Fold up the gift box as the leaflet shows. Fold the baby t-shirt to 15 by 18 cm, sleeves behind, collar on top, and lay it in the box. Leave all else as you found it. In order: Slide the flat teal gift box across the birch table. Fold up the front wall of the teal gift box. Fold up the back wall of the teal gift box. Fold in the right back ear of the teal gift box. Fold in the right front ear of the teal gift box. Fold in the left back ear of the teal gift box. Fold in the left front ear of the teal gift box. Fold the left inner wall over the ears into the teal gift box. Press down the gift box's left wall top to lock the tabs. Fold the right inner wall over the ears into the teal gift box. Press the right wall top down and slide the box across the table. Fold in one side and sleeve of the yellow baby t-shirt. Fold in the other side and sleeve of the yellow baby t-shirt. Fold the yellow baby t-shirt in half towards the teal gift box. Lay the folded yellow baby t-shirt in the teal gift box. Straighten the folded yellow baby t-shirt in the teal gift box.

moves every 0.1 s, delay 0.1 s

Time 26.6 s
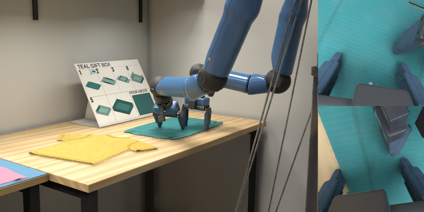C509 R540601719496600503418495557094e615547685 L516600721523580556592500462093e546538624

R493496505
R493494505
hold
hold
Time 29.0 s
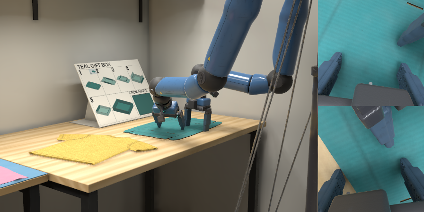C509 R542602720496600505430494571094e617547685 L516600721524579557592500462094e545538624

R495501504 L505512497
hold
hold
R495497504
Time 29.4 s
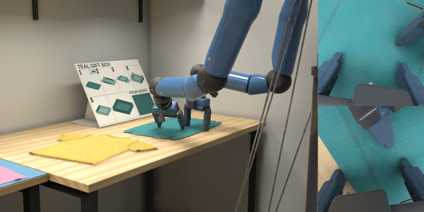C509 R542602720497600504430495571094e616547685 L516600721523579557592500462093e545538623

R495495504
R495495504
hold
hold
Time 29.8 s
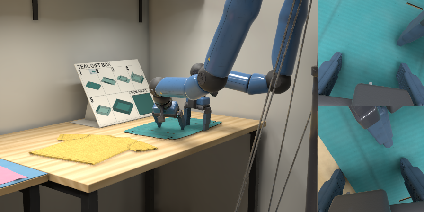C509 R541601720497600504430495571094e616547685 L516600721524579557592500462093e545538623

hold
R494496504
R494494505
R494494505
hold
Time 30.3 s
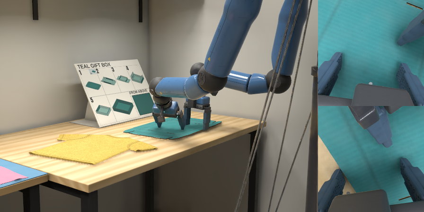C509 R541600720497600504430495571094e615547685 L516600721524579557592500462093e545538623

L504512498498501501500
hold
hold
B499500500
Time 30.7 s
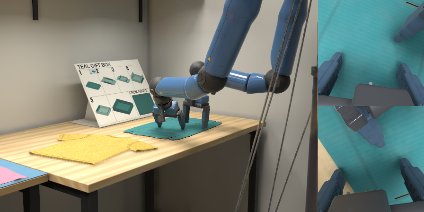C509 R540599721496600505430493571094e615547685 L516600721524579557592500461093e546538623

B490500500
B475500500
R502499499 B462500500
B455500500
